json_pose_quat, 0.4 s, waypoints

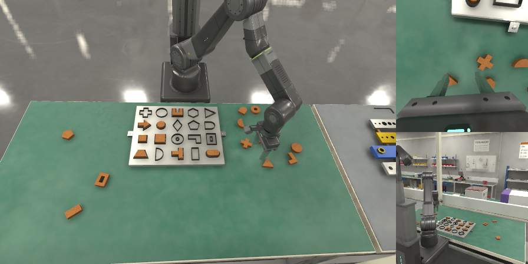R 520 287 67, 0 -1 -100, -99 -17 0, 62. Base. Camera 1004 -47 853, -59 9 -80, 6 100 7
{"arm": {"position": [0.520, 0.287, 0.067], "rotation": [0.003, 0.765, -0.644, 0.002], "gripper": 0.062}, "base": [0.000, 0.000, 0.000]}

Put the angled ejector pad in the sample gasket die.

{"arm": {"position": [0.529, 0.449, 0.051], "rotation": [0.000, 0.810, -0.587, -0.001]}}
